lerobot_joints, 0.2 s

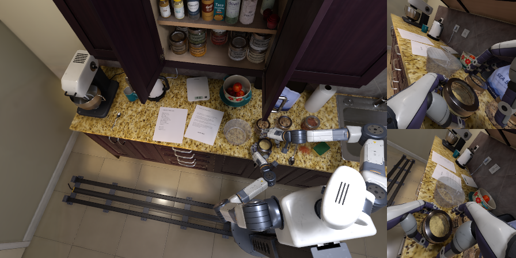R joints 75 39 -98 116 -135 51 -133, 478 -38 137, 0 0 -100, 72 69 0, 96, tips 15 -12 123, 21 106 124, 4 106 125, -13 107 122, -28 104 102. L joints 8 19 -66 105 -53 -69 155, 463 -9 64, 70 -58 -42, -64 -77 0, 86, tips 15 3 124, 20 -98 125, 3 -97 125, -13 -94 122, -27 -94 108. Torso joints 881. Base. Camera 59 423 1389, 42 -1 -91, -14 -99 -6
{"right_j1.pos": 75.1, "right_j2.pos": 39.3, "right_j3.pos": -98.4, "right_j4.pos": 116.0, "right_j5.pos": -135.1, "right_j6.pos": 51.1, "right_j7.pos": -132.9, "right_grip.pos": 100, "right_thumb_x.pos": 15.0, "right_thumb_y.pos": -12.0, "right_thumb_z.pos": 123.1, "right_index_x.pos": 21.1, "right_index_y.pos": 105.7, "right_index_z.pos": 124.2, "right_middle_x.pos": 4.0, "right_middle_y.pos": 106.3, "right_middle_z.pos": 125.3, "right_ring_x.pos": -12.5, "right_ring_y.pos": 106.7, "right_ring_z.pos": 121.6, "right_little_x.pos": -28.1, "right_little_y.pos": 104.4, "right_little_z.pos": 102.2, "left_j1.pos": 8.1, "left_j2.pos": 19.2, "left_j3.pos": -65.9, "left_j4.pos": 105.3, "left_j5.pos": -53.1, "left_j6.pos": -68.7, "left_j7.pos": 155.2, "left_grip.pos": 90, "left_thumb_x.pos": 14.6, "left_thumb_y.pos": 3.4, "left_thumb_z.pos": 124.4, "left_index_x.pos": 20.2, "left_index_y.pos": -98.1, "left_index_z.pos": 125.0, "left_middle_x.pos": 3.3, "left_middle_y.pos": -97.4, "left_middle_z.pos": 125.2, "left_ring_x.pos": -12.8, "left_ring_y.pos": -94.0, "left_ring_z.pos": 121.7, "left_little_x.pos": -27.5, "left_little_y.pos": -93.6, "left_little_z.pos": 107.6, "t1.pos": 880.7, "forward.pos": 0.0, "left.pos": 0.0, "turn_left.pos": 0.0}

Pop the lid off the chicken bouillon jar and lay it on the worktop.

{"right_j1.pos": 74.7, "right_j2.pos": 36.6, "right_j3.pos": -98.4, "right_j4.pos": 114.4, "right_j5.pos": -135.0, "right_j6.pos": 50.6, "right_j7.pos": -133.5, "right_grip.pos": 100, "right_thumb_x.pos": 14.9, "right_thumb_y.pos": -12.0, "right_thumb_z.pos": 123.1, "right_index_x.pos": 21.1, "right_index_y.pos": 105.6, "right_index_z.pos": 124.3, "right_middle_x.pos": 3.9, "right_middle_y.pos": 106.3, "right_middle_z.pos": 125.3, "right_ring_x.pos": -12.6, "right_ring_y.pos": 106.7, "right_ring_z.pos": 121.6, "right_little_x.pos": -28.1, "right_little_y.pos": 104.4, "right_little_z.pos": 102.2, "left_j1.pos": 7.9, "left_j2.pos": 19.0, "left_j3.pos": -65.9, "left_j4.pos": 104.0, "left_j5.pos": -53.7, "left_j6.pos": -68.0, "left_j7.pos": 156.2, "left_grip.pos": 74, "left_thumb_x.pos": 17.5, "left_thumb_y.pos": -39.7, "left_thumb_z.pos": 121.4, "left_index_x.pos": 20.2, "left_index_y.pos": -72.8, "left_index_z.pos": 126.0, "left_middle_x.pos": 3.9, "left_middle_y.pos": -84.8, "left_middle_z.pos": 125.0, "left_ring_x.pos": -12.5, "left_ring_y.pos": -88.8, "left_ring_z.pos": 122.4, "left_little_x.pos": -27.1, "left_little_y.pos": -93.6, "left_little_z.pos": 107.3, "t1.pos": 880.9, "forward.pos": 0.0, "left.pos": 0.1, "turn_left.pos": 0.0}
